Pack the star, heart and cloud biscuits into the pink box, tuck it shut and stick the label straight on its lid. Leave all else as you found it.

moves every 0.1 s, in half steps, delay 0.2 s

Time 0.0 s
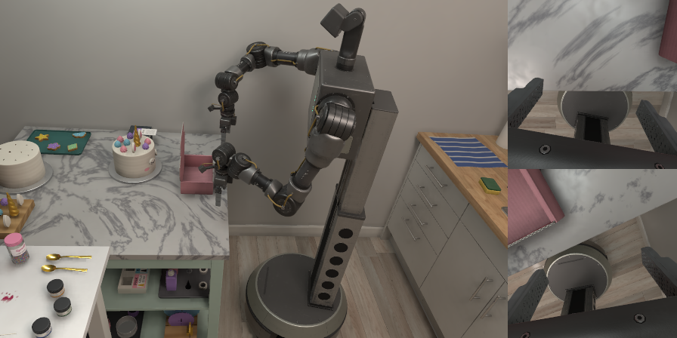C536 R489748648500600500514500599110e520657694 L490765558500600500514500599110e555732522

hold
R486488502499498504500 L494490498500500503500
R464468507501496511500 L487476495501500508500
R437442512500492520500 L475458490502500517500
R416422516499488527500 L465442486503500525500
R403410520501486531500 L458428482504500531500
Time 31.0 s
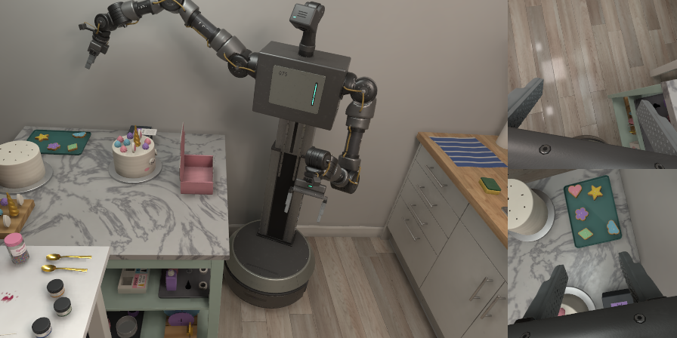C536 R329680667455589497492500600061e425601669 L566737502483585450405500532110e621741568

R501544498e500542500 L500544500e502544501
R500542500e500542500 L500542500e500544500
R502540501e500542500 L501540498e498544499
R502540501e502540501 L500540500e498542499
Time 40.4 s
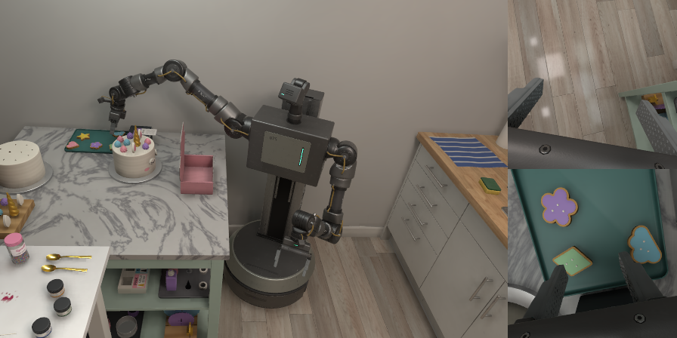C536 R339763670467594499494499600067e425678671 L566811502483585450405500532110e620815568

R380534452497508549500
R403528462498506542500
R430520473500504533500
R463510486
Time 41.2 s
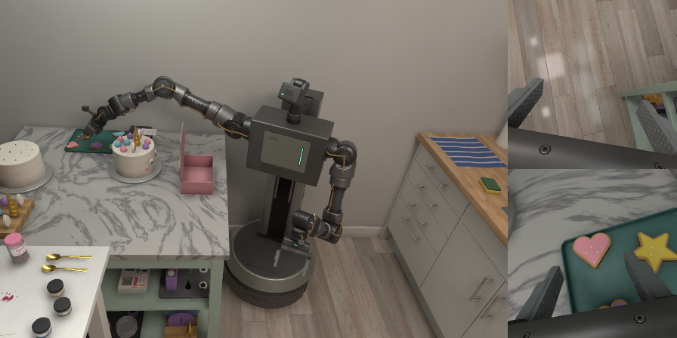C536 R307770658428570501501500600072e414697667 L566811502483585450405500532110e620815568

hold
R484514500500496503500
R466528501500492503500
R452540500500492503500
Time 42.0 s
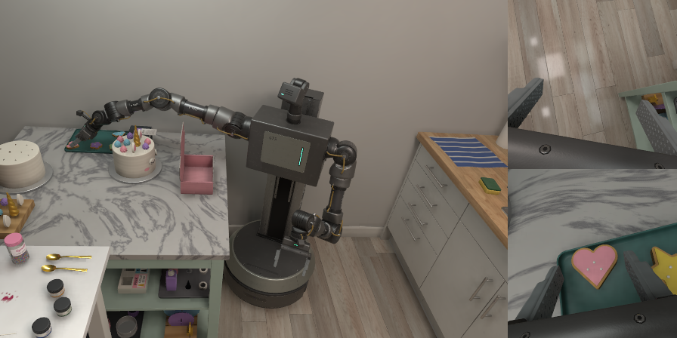C536 R296780657427568497496500600072e409715663 L566811502483585450405500532110e620815568

R482512501
R486514499
R494510498
hold
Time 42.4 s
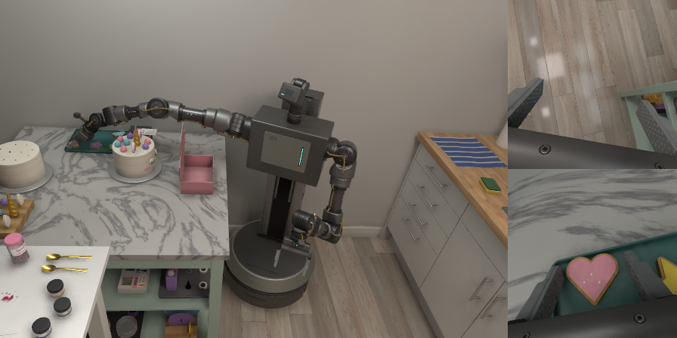C536 R293782658426568497496500600072e408723658 L566811502483585450405500532110e620815568

hold
R502500501500500500497
hold
hold
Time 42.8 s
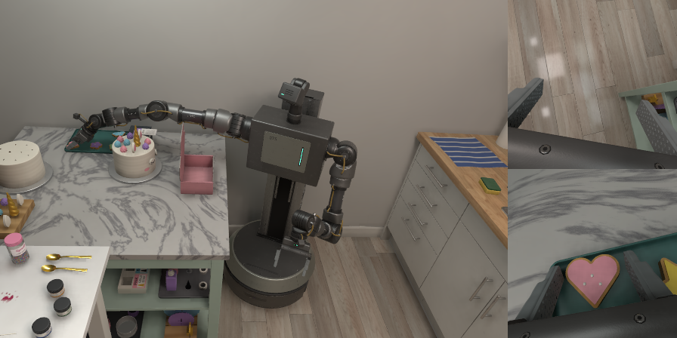C536 R293782658426568497495500600072e408723658 L566811502483585450405500532110e620815568

R500498500500500500497 L500500500
hold
R500498500500500500497
hold
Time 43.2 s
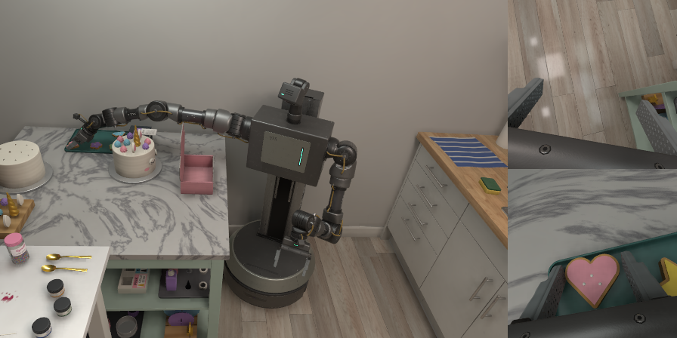C536 R293782658426568497495500600066e408723657 L566811502483585450405500532110e620815568

R500500500500500500497
hold
R500500500500500500497
hold
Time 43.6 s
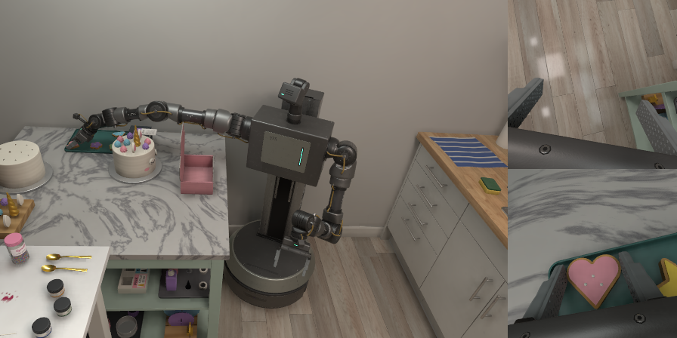C536 R293782658426568497496500600061e408723657 L566811502483585450405500532110e620815568

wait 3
R500498500 L500498500
R500494500 L500494500
R501486498e500488503 L500486500e500486500
R501478498e500478503 L500480500e502476501
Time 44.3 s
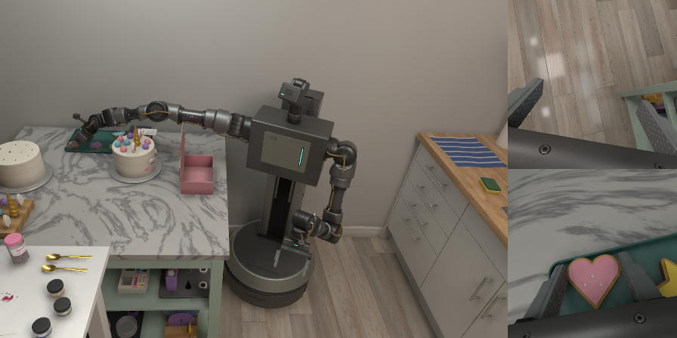C536 R293782658426568497496500600060e408723657 L566811502483585450405500532110e620815568

R502470501e500470500 L500472500e503470502
R500466503e500466500 L502468501e502466501
R500458500e500460500 L500460500e500460500
R501454498e500454503 L501454498e498456499
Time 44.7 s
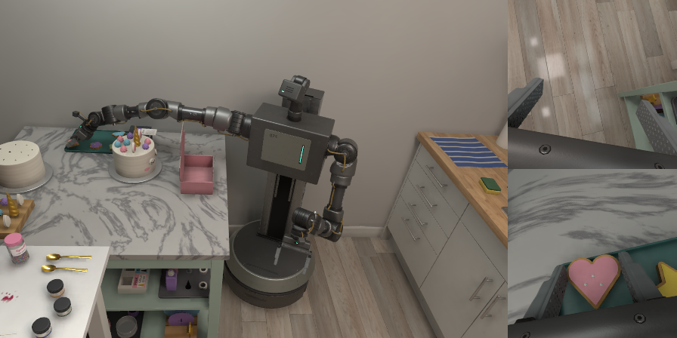C536 R293777658426568497496500600060e408718657 L566806502483585450405500532110e620809568

R503446500e500450503 L501446498e495454496
R502446501e500450503 L502446501e495454496
R502452501e500454500 L500452500e498456499
R500456500e500456500 L500456500e500456500
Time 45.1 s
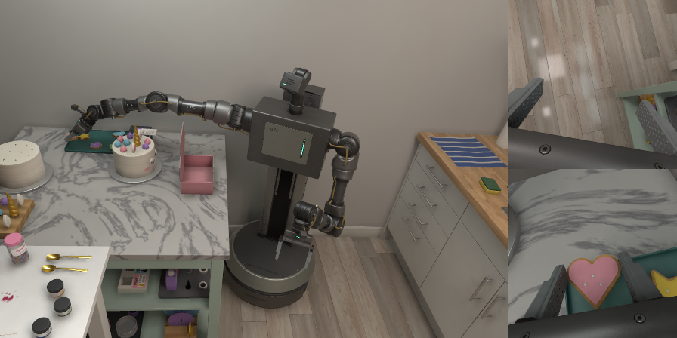C536 R293767658426568497495500600060e408708658 L566796502483585450405500532110e620800567

R500456500e500456500 L500456500e500456500
R500456500e500456500 L500456500e500456500
R500454500e500454500 L500456500e500456500
R500458500e500456500 L500458500e502456501
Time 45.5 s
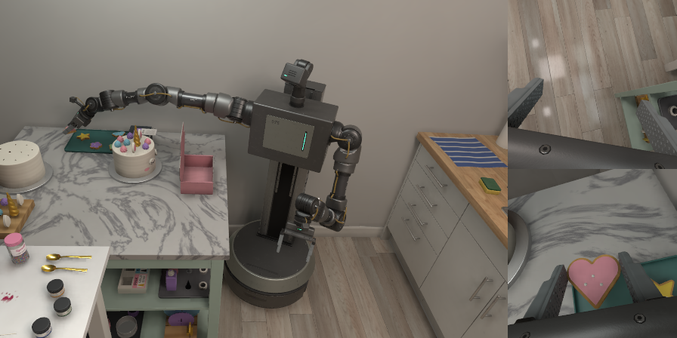C536 R293758658426568497496500600060e408699658 L566786502483585450405500532110e619790567

R501456498e500456500 L500456500e502456501
R503454500e500454503 L502456501e500456500
R500452500e500454503 L502454501e500456500
R502458501e500458500 L500458500e502458501
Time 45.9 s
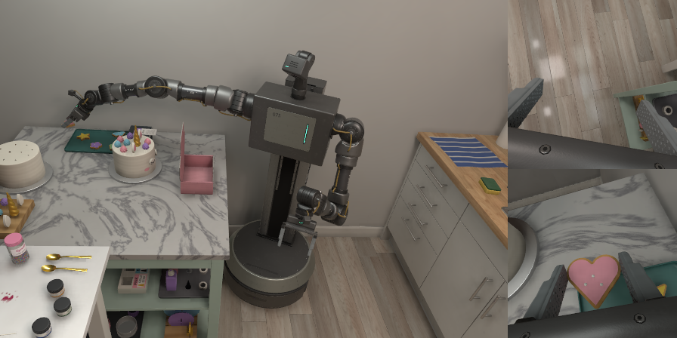C536 R293749658426568497496500600060e408689658 L566777502483585450405500532110e619781567

R500456500e500456500 L500456500e500456500
R500456500e500456500 L501456498e500456500
R500456500e500456500 L501456498e500456500
R502454501e500456500 L500456500e500456500
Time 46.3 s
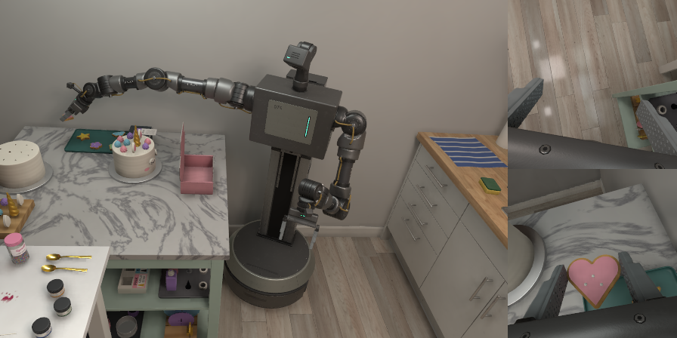C536 R293740658426568497496500600060e408680658 L566768502483585450405500532110e619772567

R500454500e500456500 L500456500e500456500
R500456500e500458500 L500458500e502458501
R500454500e500456500 L500456500e500456500
R501456498e500456500 L502456501e500456500
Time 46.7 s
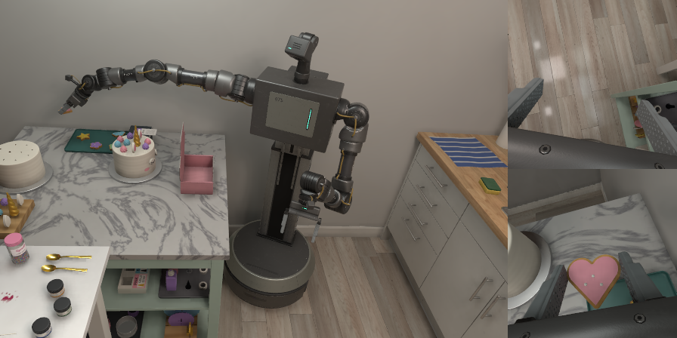C536 R293730658426568497496500600060e408671658 L566758502483585450405500532110e619763567

R503458500e500456500 L502458501e502458501
R502456501e500456500 L502458501e500458500
R500456500e500458500 L500458500e500458500
R500456500e500458500 L501456498e500458500
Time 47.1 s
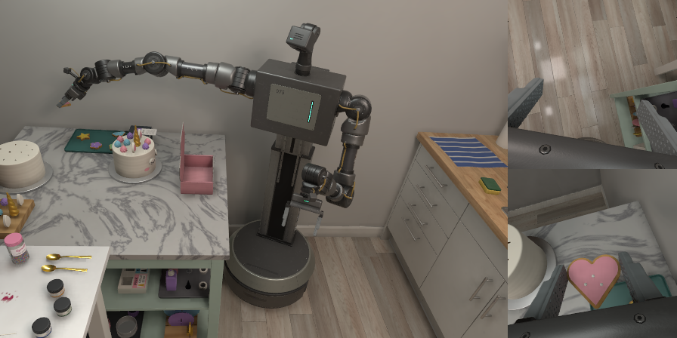C536 R293722658427568497496500600060e408662658 L566750502483585450405500532110e620754567

R500456500e500458500 L501456498e500456500
R500456500e500456500 L500456500e500456500
R501458498e500458500 L500458500e502456501
R503456500e500456500 L500458500e502456501
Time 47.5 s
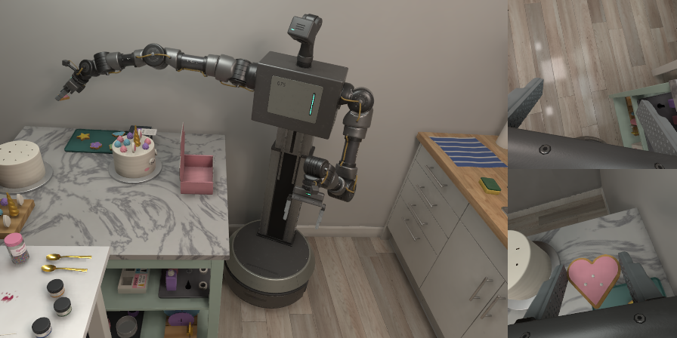C536 R293713658426568497496500600060e408654658 L566741502483585450405500532110e619745567

R502454501e500454500 L500456500e500456500
R500456500e500456500 L502456501e500456500
R500454500e500456500 L502454501e500456500
R500454500e500456500 L501456498e500456500
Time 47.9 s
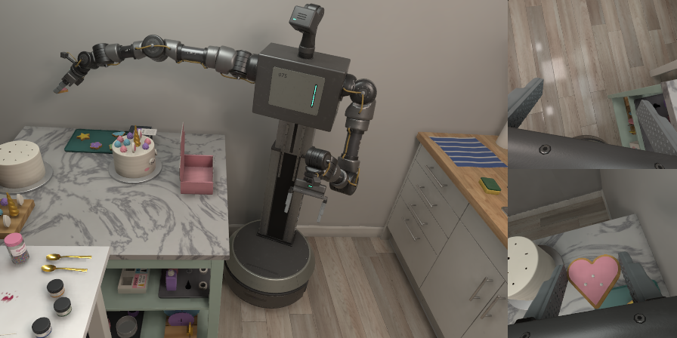C536 R293704658426568497496500600060e408644658 L566732502483585450405500532110e620736567

R502458501e500458500 L501458498e500458500
R502462501e500462500 L500462500e502460501
R500468500e498464499 L500468500e503460505
R500474500e500472497 L500476500e505468507
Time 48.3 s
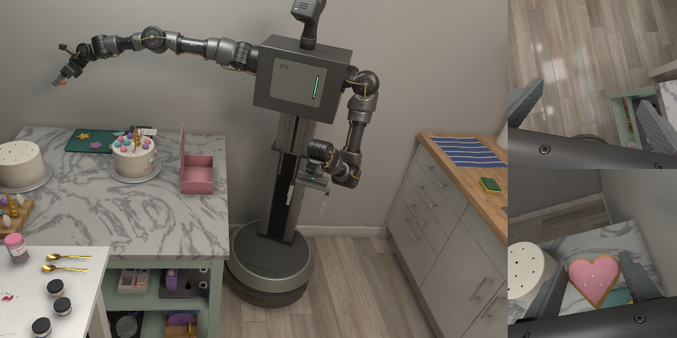C536 R293695658426568497496500600060e408636658 L566723502483585450405500532110e620727567

R501482498e500482500 L502484501e505480504
Re500490500 L502492501e502490501
R500496500
hold
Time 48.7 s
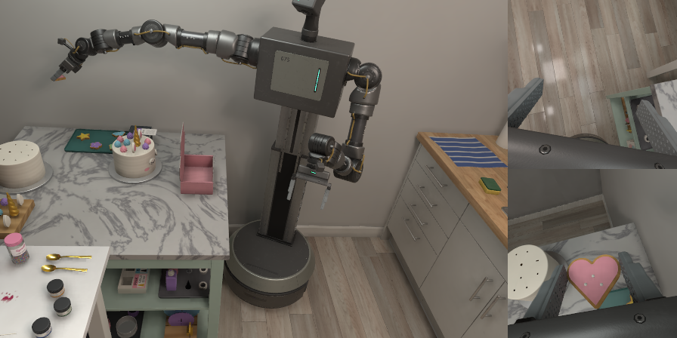C536 R293691658426568497496500600060e408631658 L566719502483585450405500532110e621723568

hold
hold
hold
R511514499502496497500
R524536499508490493500
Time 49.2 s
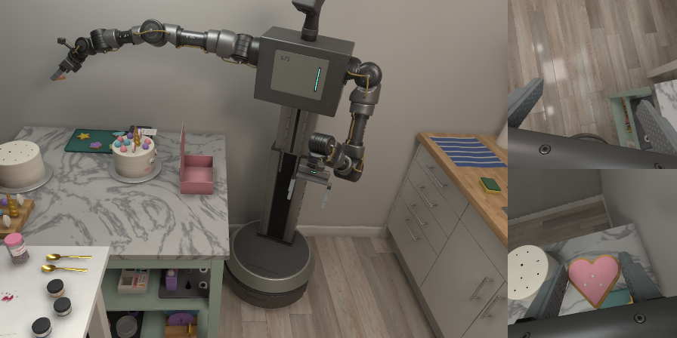C536 R293691658426568497496500600060e408631657 L566719502483585450405500532110e620723568

R544570499514482485500
R564598499519474479500 L500498500
R580614499523470477500
R584610500522470479500
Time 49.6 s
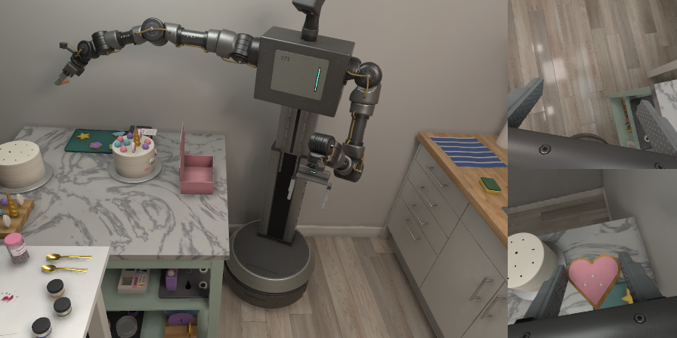C536 R299701657432573495486494599060e408631662 L566719502483585450405500532110e620723568

R593604502520470478500e505496514
R602600506519470476500e500490503
R607590510519472476500
R613584512516472477500
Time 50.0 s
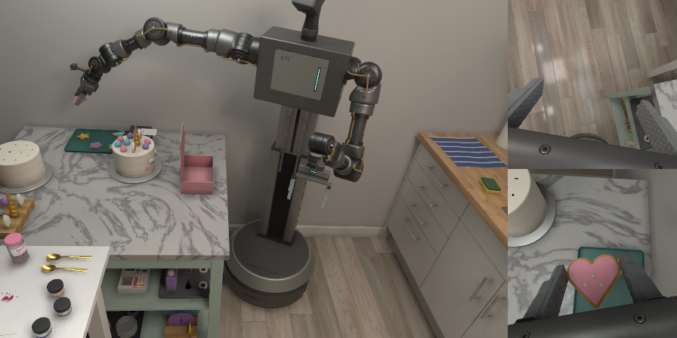C536 R317723657445583494464483592060e409631665 L566718502483585450405500532110e620722568

R616574514513470477500
R620566518509472476500
R624556516506474477500
R630550516504474478500
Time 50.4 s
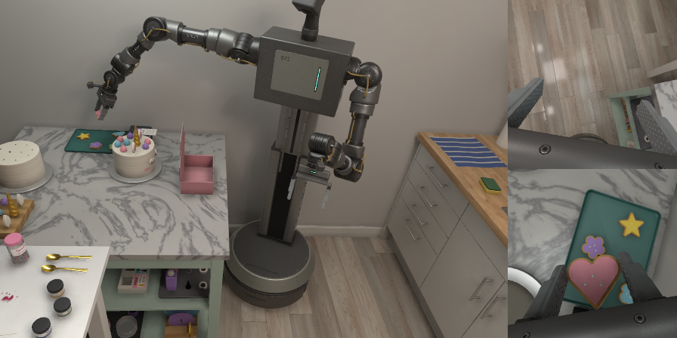C536 R340740660461592493443481580060e409628665 L566719502483585450405500532110e620722568

R633540512502476478500e499486489
R637534510499478479500e499490489
R636526508496478479500e501488493
R639520505494480478500e500496497
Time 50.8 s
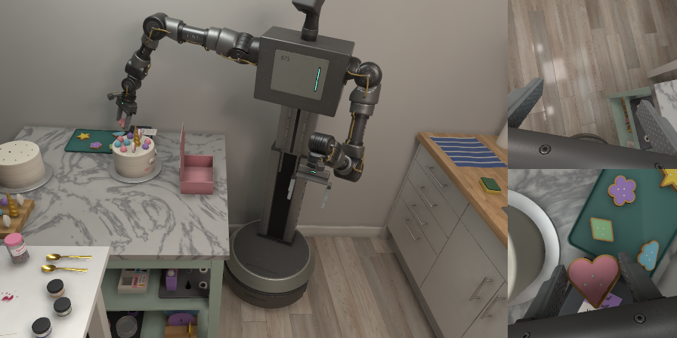C536 R367750663477597490427490568060e409625664 L566719502483585450405500532110e620723568

R637514503493482479500
R638512502493484479500
R638510502490486480500
R640506500490486480500
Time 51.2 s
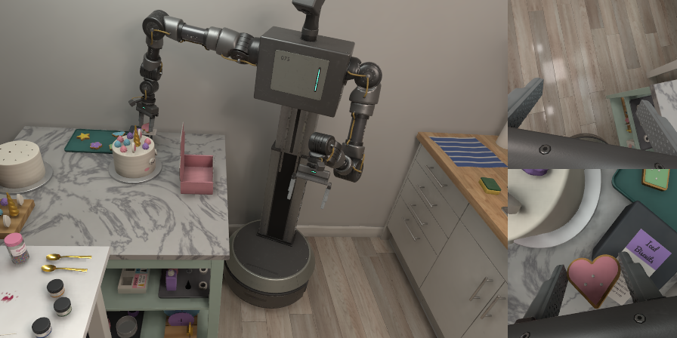C536 R395754664492598484418503558060e409625664 L566718502483585450405500532110e620723568

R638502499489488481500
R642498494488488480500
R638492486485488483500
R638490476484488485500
